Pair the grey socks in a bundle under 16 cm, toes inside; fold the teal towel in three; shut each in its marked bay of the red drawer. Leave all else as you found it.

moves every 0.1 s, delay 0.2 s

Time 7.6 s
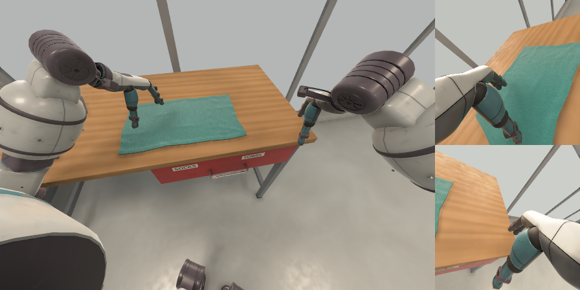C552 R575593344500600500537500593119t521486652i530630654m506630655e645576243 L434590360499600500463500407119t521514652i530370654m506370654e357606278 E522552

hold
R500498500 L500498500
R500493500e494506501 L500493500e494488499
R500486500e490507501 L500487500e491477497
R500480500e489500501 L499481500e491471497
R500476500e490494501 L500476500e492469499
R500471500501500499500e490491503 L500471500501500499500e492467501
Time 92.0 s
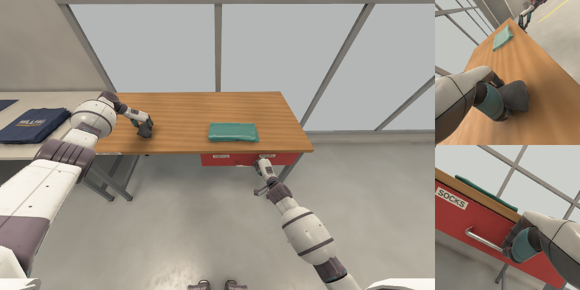C548 R559690375490579560500439580000t521549652i530563655m506566654e604649215 L385661425498599510402500480009t521461654i529427655m506437655e388590314 E500549

Lt501486496i500507497m500504498
Lt503471491i500516493m501509496
L499503500t505460484i499523489m501513493
Lt505461484i499523490m501513493
hold
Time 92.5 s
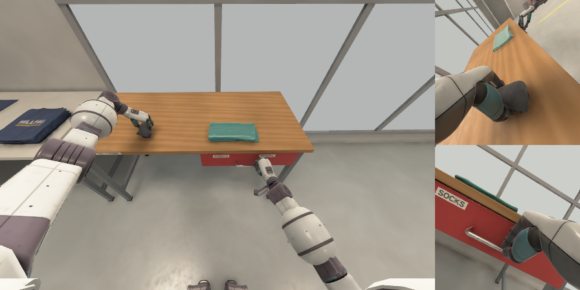C548 R559690375490579560500439580000t521549652i530563655m506566654e604649215 L385661425498599510402500480003t522458653i530430654m506438655e388590314 E500549

hold
Li504524490
R500500500 Lt505463484
Lm504511494
R500501501t501503499i499497499
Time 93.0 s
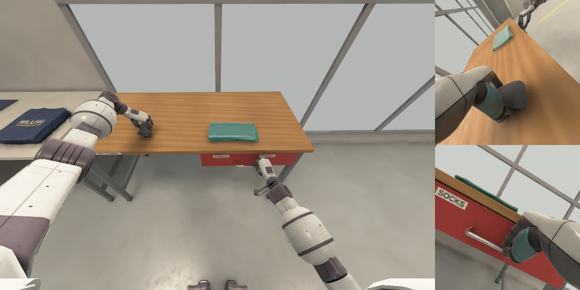C548 R559690375490579560500439580000t521549653i530563654m506566654e604649214 L385661425498599510402500480000t523455653i533430655m504441653e388590314 E500549

Rt501504498i499494498m500499499 Lm502511494
Rt501503499
R500500500i500494498
Rm500499500
hold
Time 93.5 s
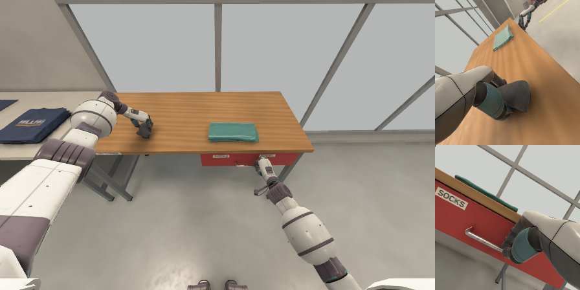C548 R559689375490579560500439580000t521548652i530562655m506565654e604649214 L385661425498599510402500480000t526455653i536431655m511440655e388590314 E500549

Rt501504499
Rt501503499i499496499
Rt500497500i500505501m500506501
Rt500488500i500509499m500514501
Rt500485501i501518500m500516501
Ri500519501m500512500
Ri500513500
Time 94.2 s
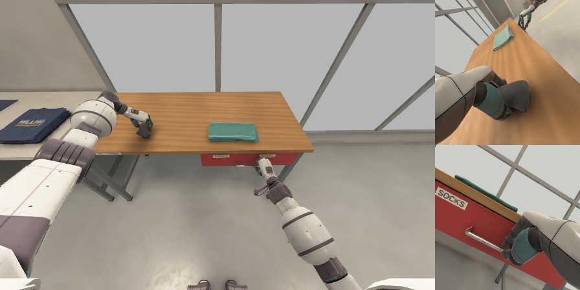C548 R559690375490579560500440580019t521537653i531574655m506579655e604649214 L385661425498599510402500480000t526455653i536431655m511440655e388590314 E500549

hold
hold
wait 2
R500503501
R499508504
R499512505
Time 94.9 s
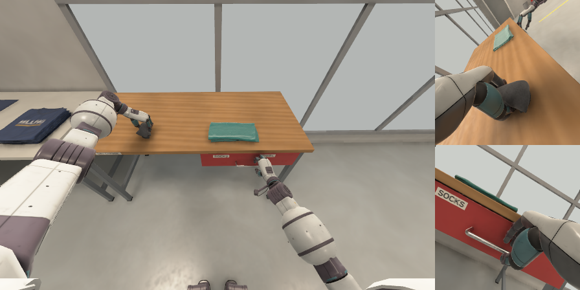C548 R559690375490579560500440580029t521533653i530582655m506583655e603649214 L385661425498599510402500480000t526455653i536431655m511440655e388590314 E500549

R499512505
R499509504
R499505503
hold
Rm500503501
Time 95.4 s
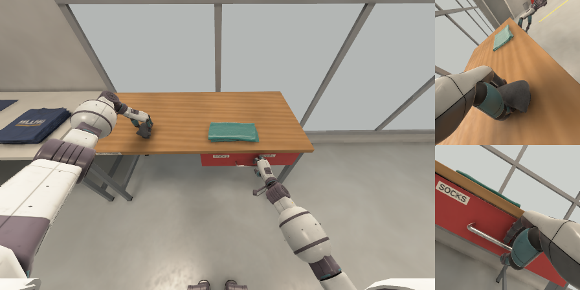C548 R559695377490579560500439580028t521533653i530582655m506581654e599651216 L385661425498599510402500480000t526455653i536431655m511440655e388590314 E500549

Rt500504500i500497500m500499501
Rt500506500i500495500m500496501
hold
Rt500505500i500495500m500495500
Rt500505500i500495500m500494500
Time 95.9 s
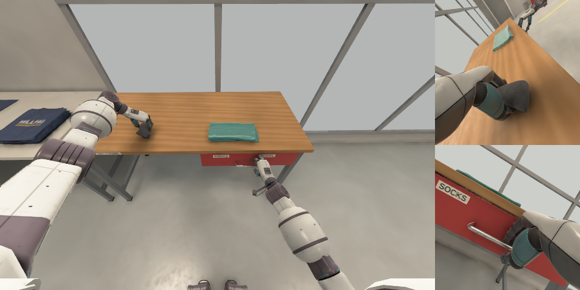C548 R559695377490579560500439579021t521537653i530579655m506578655e599651216 L385661425498599510402500480000t526455653i536431655m511440655e388590314 E500549

Rt500505500i500495500m500494500
Rt500505500i500495500m500494500
Rt500505500i500495500m500494500
Rt500505500i500494500m500494500
Rt500505500i499499500m500499499
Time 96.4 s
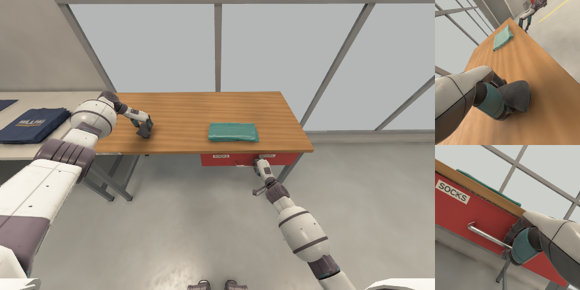C548 R559695377490579560500439580005t521545653i530571655m506569655e600651216 L385661425498599510402500480000t526455653i536431655m511440655e388590314 E500549

Rt500503499i499496499m500497499
Rt502517494i499487495m500493496
Rt504529487i499478491m501488494
Rt505534483i499475488m501487493
Rt504532484
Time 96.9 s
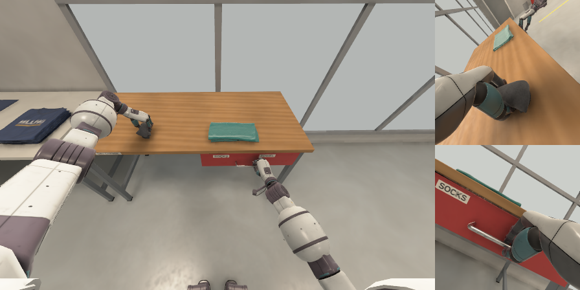C548 R559695377490579560500440580000t522551652i529568655m506565654e600651216 L385661424498599510402500480000t526455653i536431655m511440655e387590313 E500549

R500497497t504531485i499475488m501489494 L499499499
R499496492m501490495 L499490499
R499496486 L500479499501500500500
R499496479 L500470498
R499496473 L501467496500498500500t500468486i493520491m496511494
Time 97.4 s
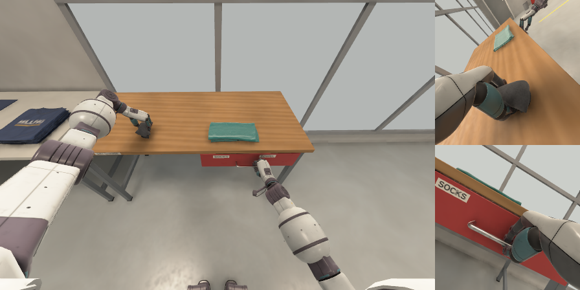C548 R559696375490580560500440580000t522552651i532567654m506563653e599651213 L385657424498599511402500480000t526455653i536431655m511440655e385590311 E500549

R499496470 L503468494499495499500t499474490i493516493m496508495
R499496470 L506475493499491499500t499481494i495513496m498506497
R498496470 L507486491499487499500t501478492i498516494m501506497
R498496469 L509494490499486498500t502474490i499519493m501508496
R498496469 L509498489499485498500t502470488i499521491m501509495
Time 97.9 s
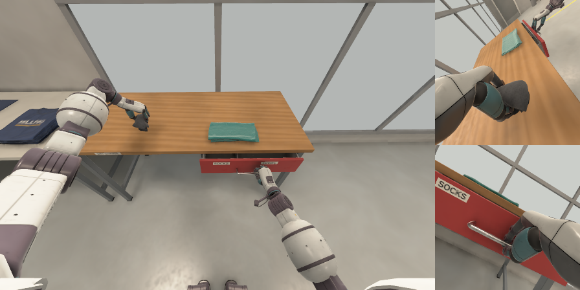C548 R559696361490579560500440580000t522552651i532567654m506563653e598650200 L387643422497600509405500468000t523455653i530430655m506440654e377593303 E500549

R498496469 L510499489500485498500
R498496469 L509499489500485498500
R498496469e496492470 L510500489500485498500e487510477
R497496469m500492496e495491470 L509499489499485498500t501476491i498516493m500507496
R497496469e493491470 L509499489499485498500t501479493i498514495m500506497
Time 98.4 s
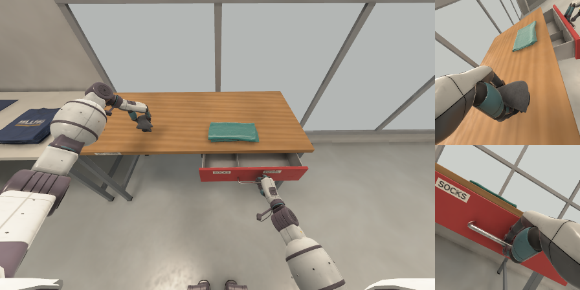C548 R560696345490579560500440580000t522552651i532567654m506562653e595647184 L392642416496600507420501441000t523455653i531430655m506440654e370601291 E500549

R497496469e492491469 L509501489499485499500t501483494i499512495m500505497
R497496469e491490470 L509500490500485499500
R497496469e490489470 L509499490500485498500
R497496469e489488470 L509498489499485498500i499512496
R497496469e488488470 L509500489499485499500
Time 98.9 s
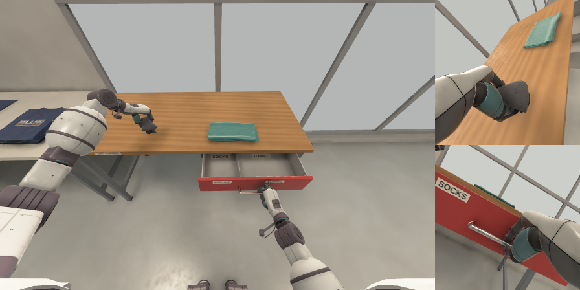C548 R560696329490579560500440580000t521552651i532566654m505562653e590642169 L398641411497600505439502420000t522455653i530430654m505440654e365605282 E500549

R497496469e487487470 L509499490499485499500
R497496469e486487471 L509500490499485499500
R496496469e485486472 L509499490500485499500
R496496469 L509500489499485499500
R496495469 L508498490499485499500
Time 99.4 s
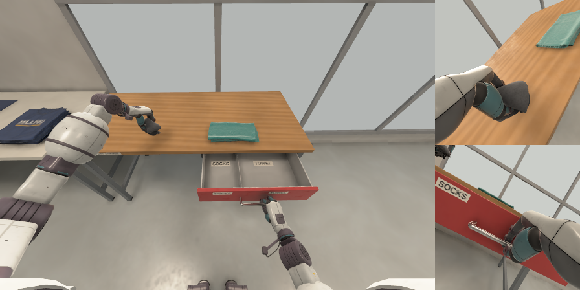C548 R560696315490579560500440580000t521553651i532566654m505561653e583636155 L402641406498600503461502408000t521455653i530430655m505439654e364609275 E500549

R496495470 L508499490499485499500
R496496471 L509500490499485499500t502482494i499512495
R496496473i497476488 L509499490499485499500
R496495477 L508499491499486499500t502479493i499514495m501507497
R496495482 L506500492499489500500t502481494i500513496
